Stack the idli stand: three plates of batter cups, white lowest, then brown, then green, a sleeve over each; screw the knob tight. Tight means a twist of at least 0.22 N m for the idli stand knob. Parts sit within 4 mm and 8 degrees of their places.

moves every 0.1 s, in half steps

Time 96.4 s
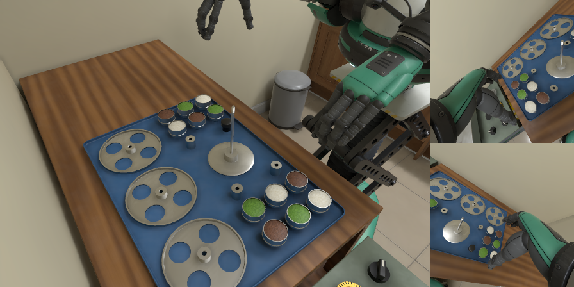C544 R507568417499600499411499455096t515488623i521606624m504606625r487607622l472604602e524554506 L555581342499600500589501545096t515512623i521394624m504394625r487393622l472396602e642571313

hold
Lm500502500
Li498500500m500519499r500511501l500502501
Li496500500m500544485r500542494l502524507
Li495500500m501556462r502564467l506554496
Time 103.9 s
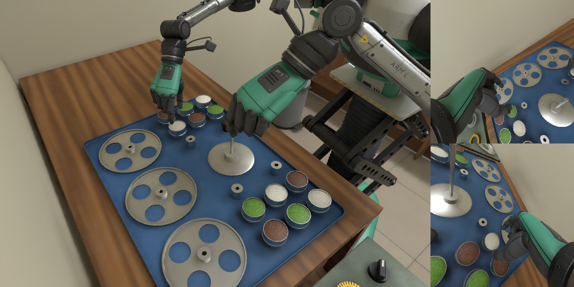C544 R470625410500600500475500403036t515511625i515580626m506544573r490540565l479539558e522575502 L511587347490598518586499551027t515483624i515425625m506456573r490460565l479461559e608579322

R501518501r500500501l500500501 L425574506514494511500t500498500i500503500m500500501r500500501e478532520
R500508500 L428576506514494511500t500491499i500509499m500500498r499500498l500500498e476534522
R500506500500498500500 L428578506514492511500t500499500i500501500m500500499r499500500l499500500
R500502500 L427576504514492511500i500497500m500500501l499500500
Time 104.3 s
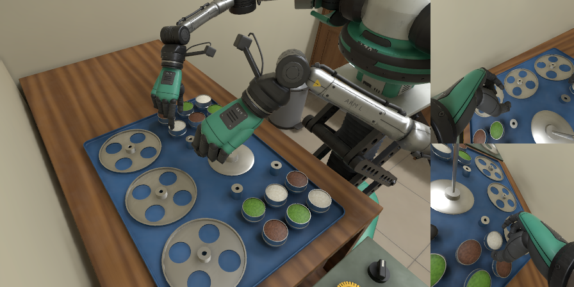C544 R470628410500600500477500403042t515508625i515586625m507543575r490540566l478539560e522576502 L497601349484595527584499554020t515479624i515430625m506457573r490460565l479461559e602585328

R500500500500500500500 L425576506512494511500m500500501r500500501l500500501
L427576507512494511500m500500501
L428576506513494510500
L431572506510494510500
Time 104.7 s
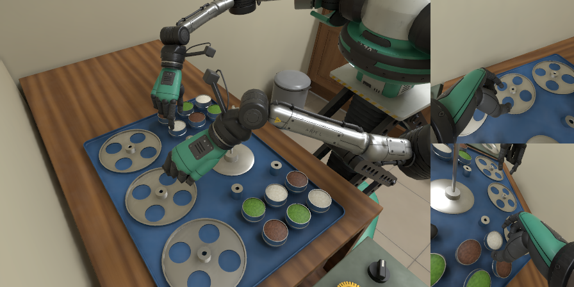C544 R470628410500600500477500403042t515508625i515586625m507543575r490540566l478539560e522576502 L478619351476590536582499557026t515482624i515425625m506457574r490460566l478461560e594591337

L436566505509496508500
L449552504506496506500
L465536502504496504500
L477522500501498504500
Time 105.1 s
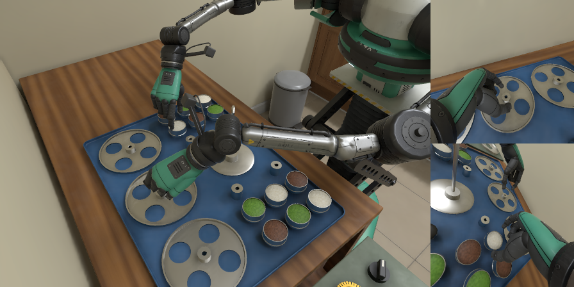C544 R470628410500600500477500403042t515508625i515586625m507543575r490540566l478539560e522576502 L468630352472587540581499559026t515482624i515425625m506457574r490460566l478461560e586593347

L487512499
L494506500
L497502500
L499502501
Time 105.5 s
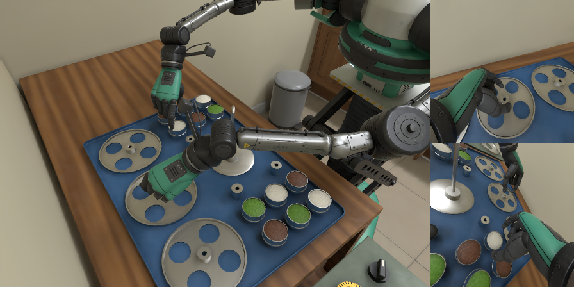C544 R470628410500600500477500403042t515508625i515586625m507543575r490540566l478539560e522576502 L465633352471587540581500559026t515482624i515425625m506457574r490460566l478461560e584593349

hold
hold
hold
hold
L500518497
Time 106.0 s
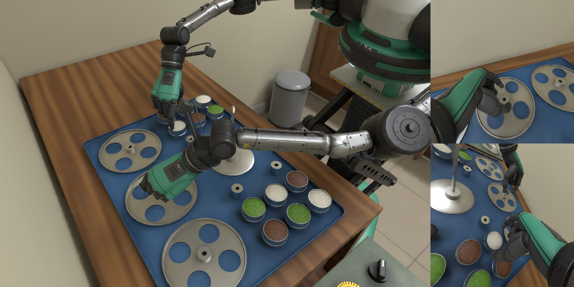C544 R470628410500600500477500403042t515508625i515586625m507543575r490540566l478539560e522576502 L465633352470587540581500559026t515482624i515425625m506457574r490460566l478461560e584593349

L500536494t500496500i500502500
L501542496t500494500i500504500
L500536497t500492500i500507500
L500520500t500489500i500511500
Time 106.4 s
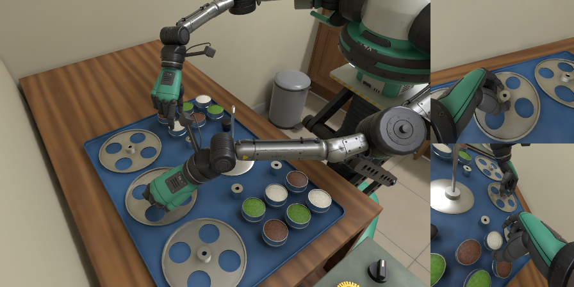C544 R470628410500600500477500403042t515508625i515586625m507543575r490540566l478539560e522576502 L465641351471587540581500559019t515477624i516428625m506457574r490460566l478461560e584595352

L501506501t500489500i500511500
Lt500501500i501511500
Lt500496498i500505498m500500499
Lt501489496i502510496m500500497r500500497l501500497
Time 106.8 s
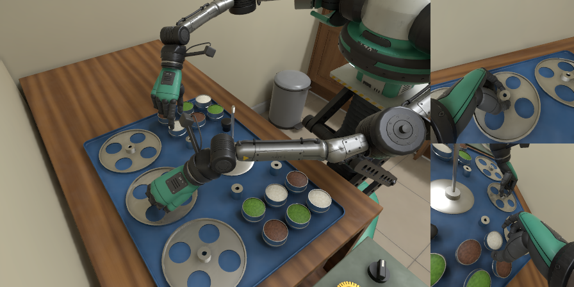C544 R470628410500600500477500403042t515508625i515586625m507543575r490540566l478539560e522576502 L465642351470587540581500559013t515475625i515436626m506457574r490460566l478461560e584595352

L501498501t502480494i502512495
L509482506m500500497r500500497
L517460511t501483495i501515495m500500497r500500497l501499497e521496470
L529432519t501489497i501510497m500500497e529492456
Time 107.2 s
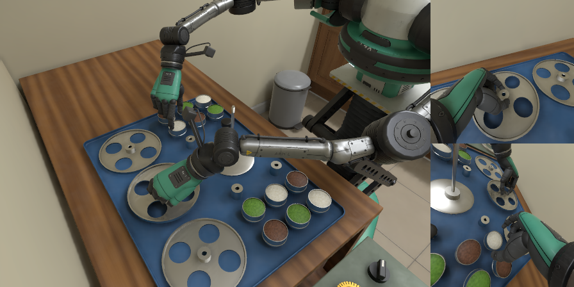C544 R470628410500600500477500403042t515508625i515586625m507543575r490540566l478539560e522576502 L467637353470587540580500559010t515471624i515435625m506456570r490460562l479460556e586595349

R503498500 L537410525t501491498i501509498m500500497r500500497
L543404530t501489498i502510498m500500497r500499497l500500498
L544398532t501488497i501512497m500500497l500500498
L544398532t502486497i502514496m500500497r500499497l500500498
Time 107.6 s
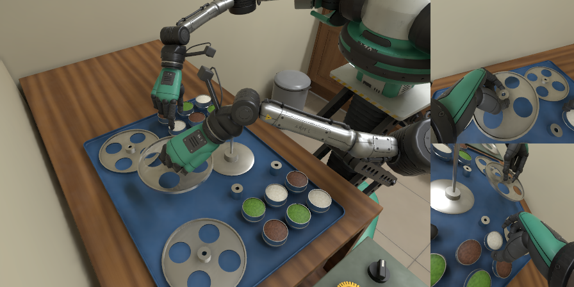C544 R470628410500600500477500403042t515508625i515586625m507543575r490540566l478539560e522576502 L476616360470587540580501560010t515471624i515434625m506456566r490459559l479460553e592593339

L546398533t502485496i502516495m500500497l500499498e512472473
L547398534r500499498e509468476
L550402534t501484495i502517495m500499498e508470480
L557416541r500499499l500499499e511476483
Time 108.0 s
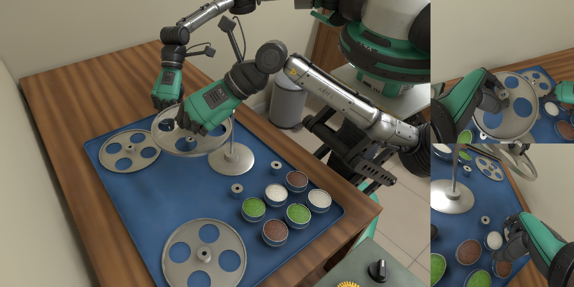C544 R470628410500600500477500403042t515508625i515586625m507543575r490540566l478539560e522576502 L487596367470587540580501560010t515471624i515435625m506456563r490458557l478459551e595587334

L567436548
L579468554
L582496556
L567512548
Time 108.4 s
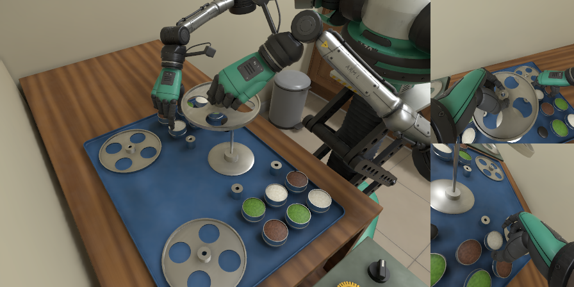C544 R470628410500600500477500403042t515508625i515586625m507543575r490540566l478539560e522576502 L503591378470586540580501560010t515470624i515435625m506455563r490458556l478458551e600588330

L549516536
L530514523
L517510511
L509504506
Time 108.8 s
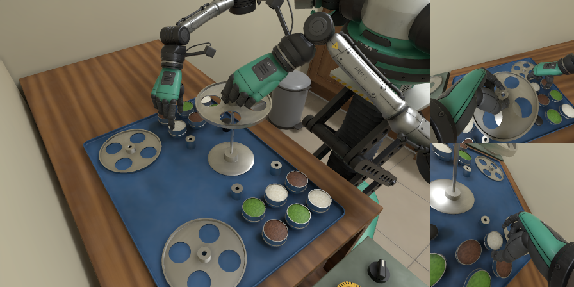C544 R470628410500600500477500403042t515508625i515586625m507543575r490540566l478539560e522576502 L509593382470586540580500560010t515470624i515435625m506455563r490458556l478458551e603590329

L504502504
hold
hold
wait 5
L501500501499500501500
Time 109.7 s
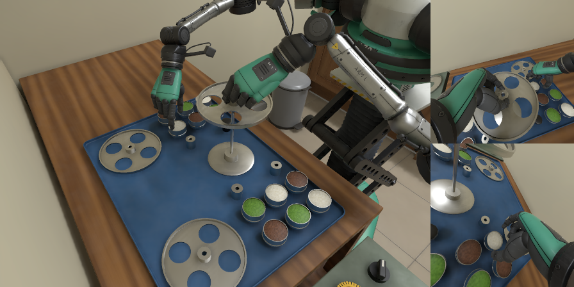C544 R470628410500600500477500403042t515508625i515586625m507543575r490540566l478539560e522576502 L509594383471587541581500559010t515470624i515435625m506455563r490458556l478458551e603591329

L501502504
L500506506499498501500e501498499
L500506506e501498499
L500506503499500501500e501502499
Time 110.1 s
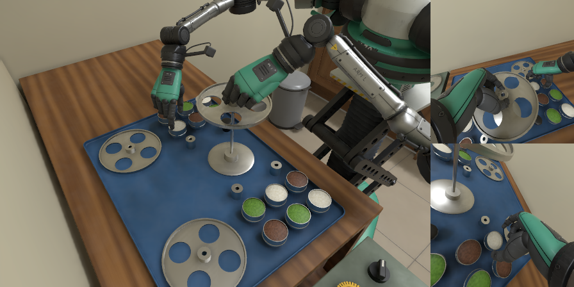C544 R470628410500600500477500403042t515508625i515586625m507543575r490540566l478539560e522576502 L509595384469587540580501560010t515470624i515435625m506455563r490458556l478458551e603591329

L501508501499500501500e503504500
L500508500
L500506500
L501508501
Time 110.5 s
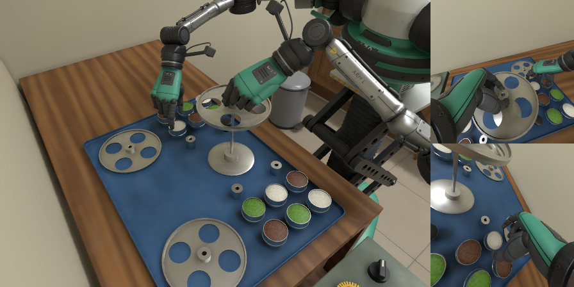C544 R470628410500600500477500403042t515508625i515586625m507543575r490540566l478539560e522576502 L509597384469587539580502560010t515470624i515435625m506455563r490458556l478458551e604591329

L501506501
L500504500
hold
hold
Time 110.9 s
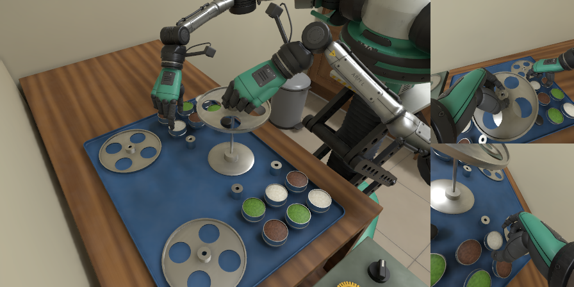C544 R470628410500600500477500403042t515508625i515586625m507543575r490540566l478539560e522576502 L509598384469587539580502560010t515470624i515435625m506455563r490458556l478458551e604592329

hold
hold
L501514501
L500532500
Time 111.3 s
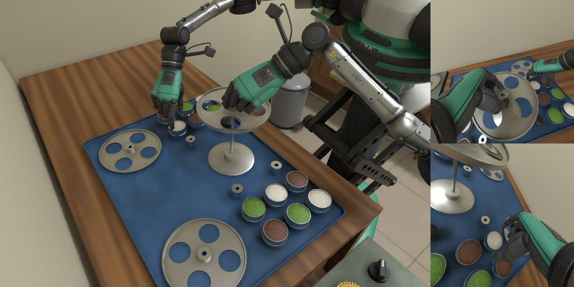C544 R470628410500600500477500403042t515508625i515586625m507543575r490540566l478539560e522576502 L509599384469587539580502560010t515470624i515435625m506455563r490458556l478458551e604593329

L500552500
L501564499
L503572500t503484496r499499499
L500574500e523526500
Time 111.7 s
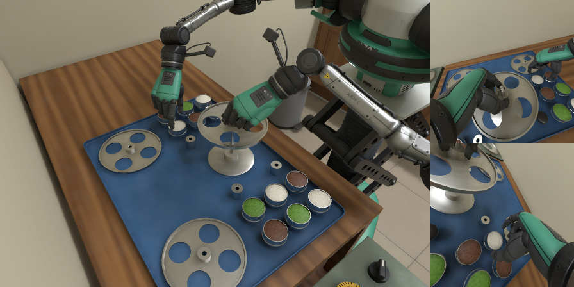C544 R470628410500600500477500403042t515508625i515586625m507543575r490540566l478539560e522576502 L509613384469587539580502560010t515470624i515435625m506455563r490458556l478458551e608598330

L500574500e521524501
L500572500e520524502
L501564499
R500502500 L501554499t501484495i503517494
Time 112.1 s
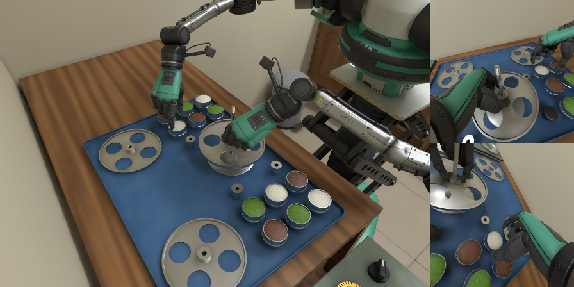C544 R470628410500600500477500403042t515508625i515586625m507543575r490540566l478539560e522576502 L509627384469587539580502559009t516470624i515436625m506455563r490457556l478458551e612603330

R500516500 L501540499
R500532497t500503500i500497500 L500528500
R500538497m500500499 L500516500
R500536500t500508500i500492500m500500497r500500498l501500498 L500508500t500488496i501513496
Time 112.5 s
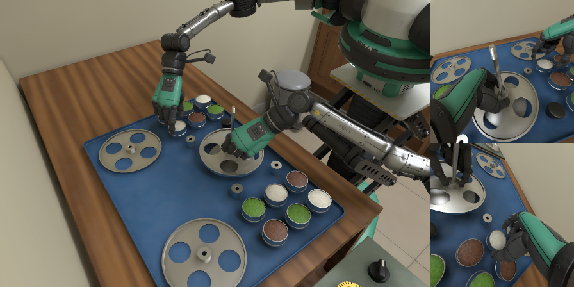C544 R470634410500600500477500403039t515510625i515584625m507543575r490540566l478539560e522579501 L509635384469587539580502560009t516470624i516436625m506455563r490457556l478458551e614606331

R500520503t500503500i500496500m499500500r501500500l501500500 Lt500496499i500504499
R501506501t500508500i500492500r500500501 Lt501500500i500499500
Rt500510500i500489500r500500501l500500501 Lt501501500i501498500
Rt500501500i500498500 Lt501502500i501498500
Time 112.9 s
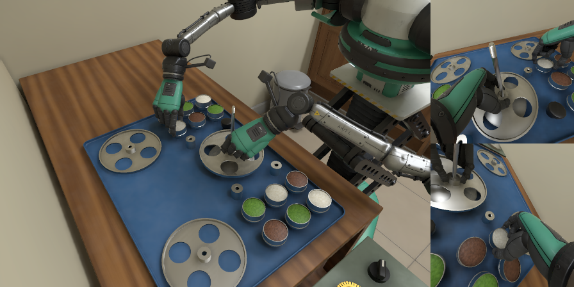C544 R470636410500600500477500403032t515514625i515579626m506543574r490540566l479539559e522580501 L509636384469587539580502560011t516471624i515435625m506455563r490457556l478458551e614606332

Rt500504499i500494499m501500499r500500499l500500499 Lt500502500i500498500
Rt501511498i501488498m501500497r500500497l500500497 Lt500507500i500495500m500500502r500501501l500501501
Rt501517497i501483497l501500497 Lt499506500i499495500m500501506r500501502
Rm500500497r500500497 L501500501m500502507r500500505l501502505
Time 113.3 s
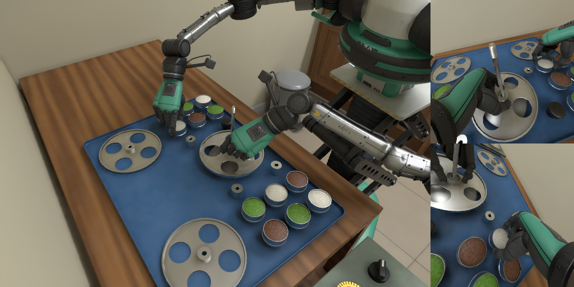C544 R470637410500600500477500403030t515515624i515577625m507543572r490540564l479539557e522580501 L509636384469587539580502560019t516477624i516430625m506456565r490458556l478459551e614606332

Rt501519497i502482497m500500497r500500497l501501497 Lt499502500m500501507r500501504l501501504
R501496499m500500497 L501498499m500500506r500501507l501501506
R506482494m500500497r500500497 L506486491
R515464487m500500497r500500497l500500498 L515472481500498500500r500501505l500501504
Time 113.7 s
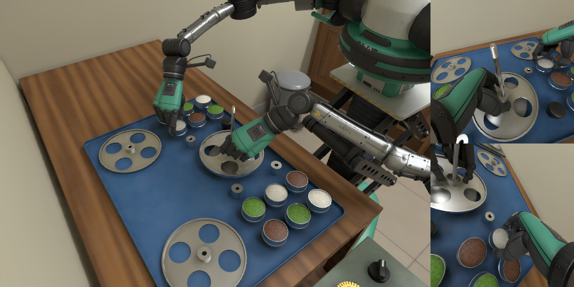C544 R470635409500600500477500403030t515515624i515577625m507544569r490540561l479540554e522579501 L509635383469587539580502560021t515479624i515428625m506457573r490459564l479460557e614606331

R529444478e496474501 L529458464497488497500r500500502l500500502
R543434467m500500497r500501497l500500498e496466499 L540454447493476493500
R559446451e496472490 L548466435490464490500l501500500
R570468439e494484480 L552482431488456486500t500503500i500497500
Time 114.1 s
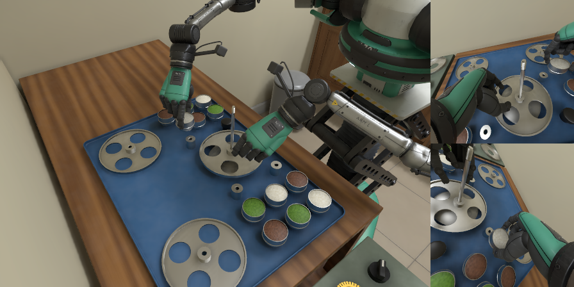C544 R479623402500600500477500403030t515515624i515577625m507544565r490541557l479540552e521573500 L517626372467589530569502572021t515479624i515428625m506457574r490459566l478461559e619602327

R572494436m500501498r499501499l500501499e494494472 L551498430490452482500t500508500i500491500e504486490
R567508439e495500468 L550504431491452480500t500514500i500486500
R551516452e497502472 L548510433491454480500
R538518467m500501499r500502499l500501499 L546516438493458482500
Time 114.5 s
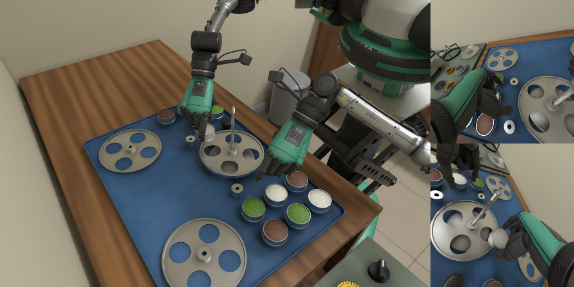C544 R492624391500600500477500403030t515515624i515577625m507545563r490541557l478541551e520573494 L527627359470594515545500589036t515488625i515418625m506457574r490459566l479461559e620600325

R521512481 L534518450496468487500
R513506490 L523518464497480492500
R508504494 L515512479497488494500
L508506489
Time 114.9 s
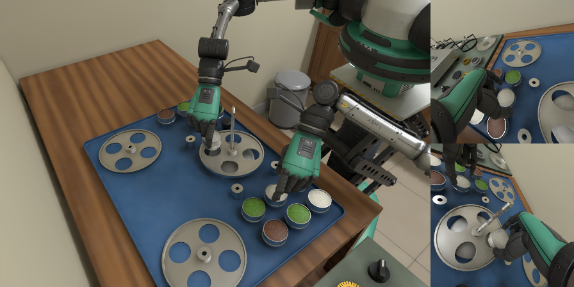C544 R496626387500600500477500403031t515515624i515577625m507545563r490543556l478542551e520574492 L533630349476597506526500597042t515493625i515414625m506457574r490459566l479461559e622600324

L506504494500498497500
L503504497
L501502499500498500500
hold
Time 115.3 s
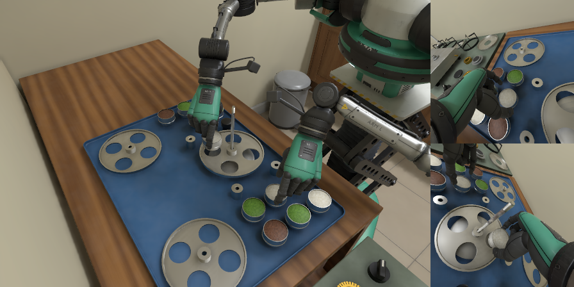C544 R496627387500600500477500403031t515515624i515577625m507545563r490543556l478542551e520574492 L534631347477597506523500597042t515493625i515414625m506457574r490459566l479461559e622600324

hold
hold
hold
R500512497
R500526494 L500500500
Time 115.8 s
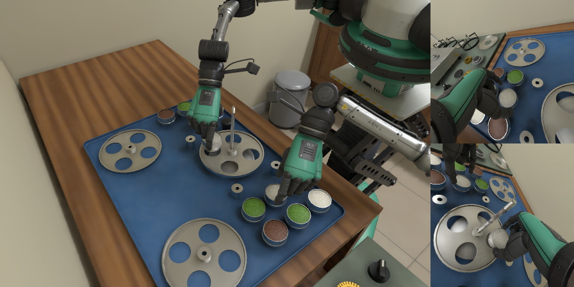C544 R496628386500600500477500403031t515515624i515577625m507545563r490543556l478542551e520574492 L534631347476597505523500597042t515493625i515414625m506457574r490459566l479461559e622600324

R499532496 L499512501
R497528500 L499526501t500496500i500503500
R497518503 L500532503t500495500i500506500
R496510504t501514498i501486498 L501526501t500497500i500503500
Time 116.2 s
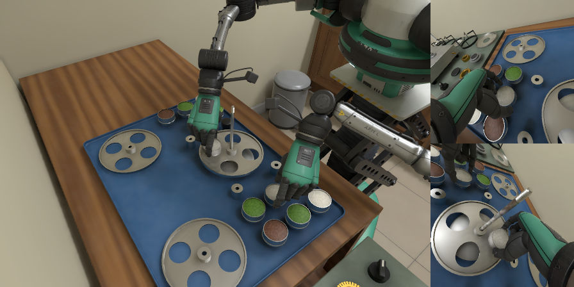C544 R496633386500600500477500403031t515515624i515577625m507545563r490543556l478542551e520577491 L534636348477597506523500597038t515490625i515416625m506457574r490459566l479461559e623602325

Rt500505500i500495500 L500516500t500494500i500506500
Rt500499500i500501500 Lt500490500i500510500
Ri500501500 Lt500490500i500512500
Rt500498500i500502500 Lt500501500i500501500
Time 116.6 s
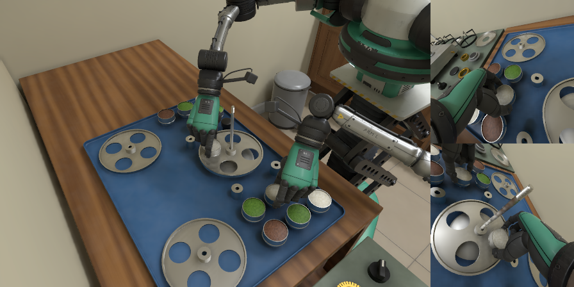C544 R495634386500600500477500403034t515513624i515579626m507545563r490543556l478542551e520577491 L534638348476597506523500597031t515486625i514422626m506457574r490459566l479461559e623603325

Rt500498500i500502500 Lt500495499i501506499m500500499r500500499l500500499
Rt500494500i500506500m500499502r500499501l500499501 Lt501487498i502512498m500500497r500500497l500500497
Rt500495500m500499505r500499502 Lt501482497i502516497
Rm500500506r500498506l500499504 Lm500500497r500500497
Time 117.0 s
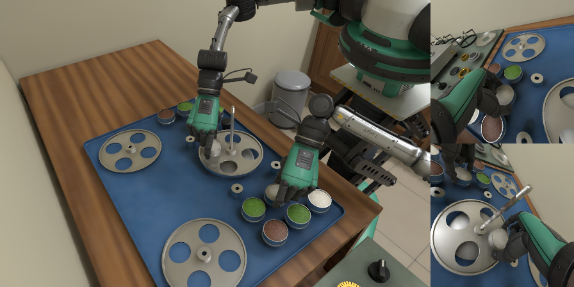C544 R495634386500600500477500403041t515508624i515585626m507544566r490542557l478541551e520577491 L534638348477597506523500597030t515485624i515423625m506457571r490459563l479461557e623603325

Rt500499500m500500506r500499504l501497505 Lt501482497i502518497m500500497r500500497l501499498
R501498501m500500506l501498506 Lm500500497l501499498
R493486507m500499505r500498503l501500503 Lm500500497r500500497l501499498
R480472515500502500500r500498503l500501503 L500496503t501482497i501518497m500500497r500499497l500500498
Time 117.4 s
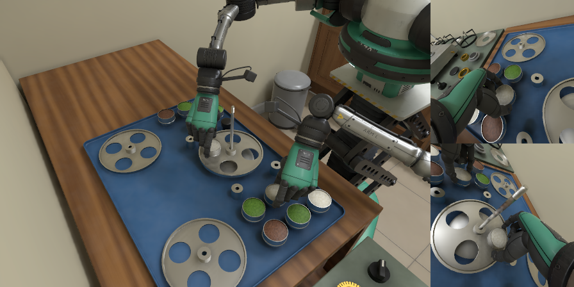C544 R495633387500600500477500403042t515508624i515585626m507544572r490541561l479539557e520577491 L534638347477597506523500597030t515485624i516423625m506457568r490459560l479460555e623603325

R464460532500510500500r500499503l500500502 L499482510
R451454550500522500500m500500501r500500502l500500502 L493466521m500500497r500499497l500500498e479490502
R448462569500534500500 L487446537
R448472580500544500500t500499500i500501500r500501501e511476563 L481434554
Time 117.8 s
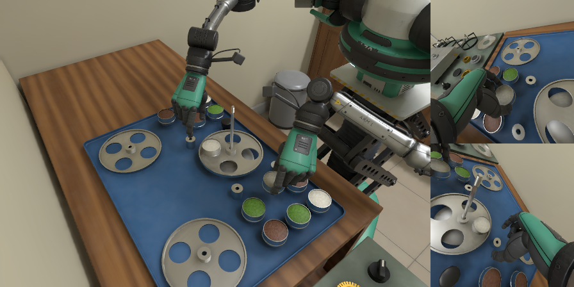C544 R484624399500600500458500409041t515508624i515585626m507544574r490539565l478539559e521573499 L532630353476597506523500597030t515485624i515423625m507456564r490458557l479460552e619601326

R456480588501548501500r500501501e514478566 L476446574m500499498r500499499l500499499
R468482594501550501500e520484569 L472468587e420488537
R481486598500552500500r500500501e525488572 L469492590e421470533
R493484599500552500500 L469506584e430464532
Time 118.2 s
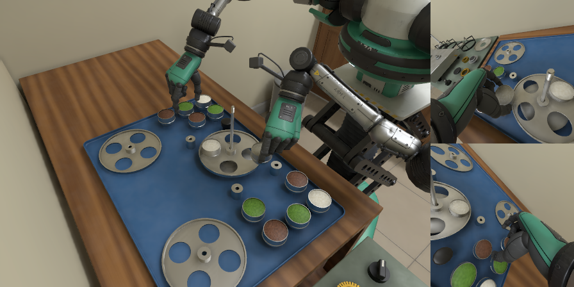C544 R478620420500600499427500431043t515507624i515586626m507544574r490540566l478539559e525569514 L526625372476597505523500597030t515485624i515423625m507456563r490458556l478459551e602598333

R505488593503546500500 L479516565e450482529
R510488585503538500500 L487516546e469496526
R513492565501528499500 L491514527
R509492545500518500500 L495506514
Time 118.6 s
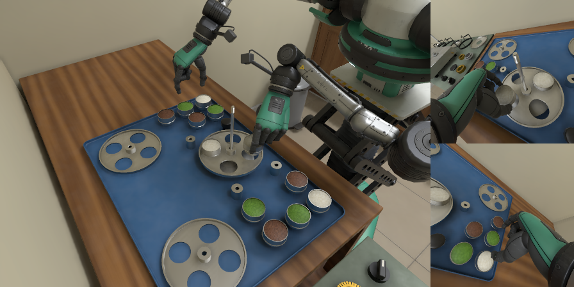C544 R480618436500600499412500452043t515507624i515586626m507544574r490540566l478539559e532568527 L523628381476597505523500597030t515485624i515423625m507456563r490458556l478459551e594596339

R508496527 L499504507
R505496515501504499500 L499502504
R500498508
R501500504
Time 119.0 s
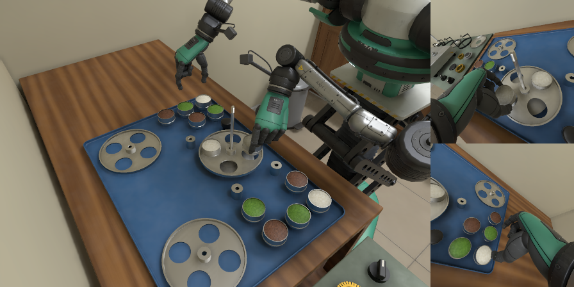C544 R481618440500600500411500455043t515507624i515586626m507544574r490540566l478539559e535567530 L523628381476597506523500597030t515485624i515423625m507456563r490458556l478459551e594596340

R501500501
hold
hold
L497512500
L496526501
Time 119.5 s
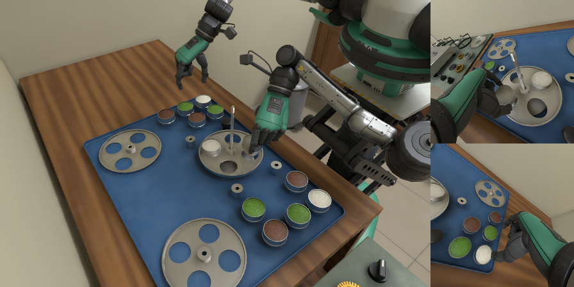C544 R481618440500600500411500455043t515507624i515586626m507544574r490540566l478539559e535567530 L522629381476597506523500597030t515485624i515423625m507456563r490458556l478459551e594597340

L497530500
L500528497
L500518497
L501508499t500486498i502514498
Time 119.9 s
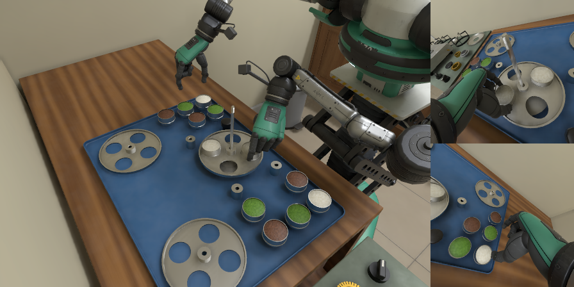C544 R481618440500600500411500455043t515507624i515586626m507544574r490540566l478539559e535567530 L522635381476597506523500597030t515485624i515423625m507456563r490458556l478459551e595599341

Lt500495500i501505500
Lt500501500i500499500
L500500500t500501500
Lt500502500i499498500
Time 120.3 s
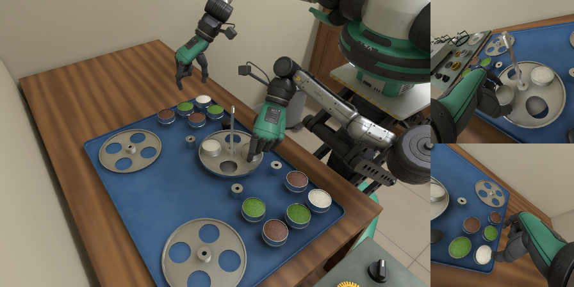C544 R481618440500600500411500455043t515507624i515586626m507544574r490540566l478539559e535567530 L522635381476597506523500597033t515486624i515421625m507456563r490458556l478459551e595599340

Lt500502500i500498500
Lt500505500i500494500m500500502r500501501l500501501
Lm500501506r500501504l500501504
Ll500501503
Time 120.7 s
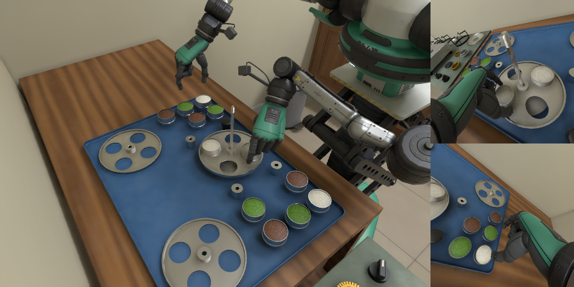C544 R481618440500600500411500455043t515507624i515586626m507544574r490540566l478539559e535567530 L522636381476597506523500597040t515491624i515416625m507456566r490459559l478460554e595599340

Lm500500506r500501507l501501506
R501500501500502500500 L503496500m500500506
R506508503501510501500 L511484494r500501505l501501504
R511518508501518501500 L521468484500504500500l500500502
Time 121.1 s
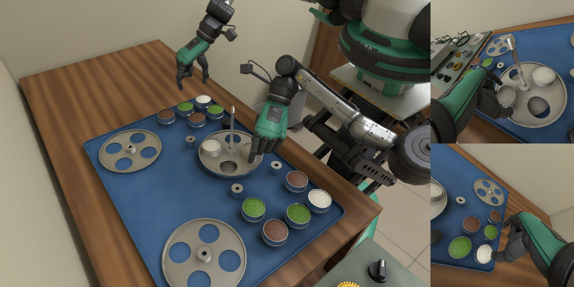C544 R482619440500600500409500459043t515507624i515586626m507544574r490540566l478539559e535568530 L524633380476597506523500597041t515492624i515415625m506457573r490460565l479461559e596599340

R517526511500530500500 L533460471500520497500m500500502e534472453
R520530514500542500500 L542460460497538494500
R523532511501546501500 L544472454496550493500
R520530511501542501500 L544484454497554492500i500499500
